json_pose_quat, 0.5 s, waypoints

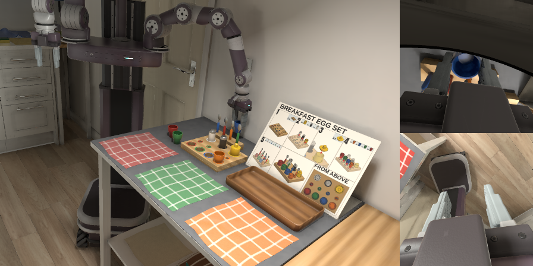R 327 -221 1116, 0 1 -100, 0 -100 -1, 55. L 238 610 894, -6 9 -99, 79 61 1, 44. Base. Camera 1655 275 1474, -90 10 -42, 6 99 11
{"right": {"position": [0.327, -0.221, 1.116], "rotation": [0.003, -1.000, -0.001, 0.001], "gripper": 0.055}, "left": {"position": [0.238, 0.610, 0.894], "rotation": [0.045, -0.441, -0.896, -0.026], "gripper": 0.044}, "base": [0.000, 0.000, 0.000]}

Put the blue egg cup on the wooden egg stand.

{"right": {"rotation": [0.004, -1.000, -0.001, 0.001]}, "left": {"position": [0.250, 0.603, 0.992], "rotation": [0.047, -0.462, -0.885, -0.024], "gripper": 0.034}}
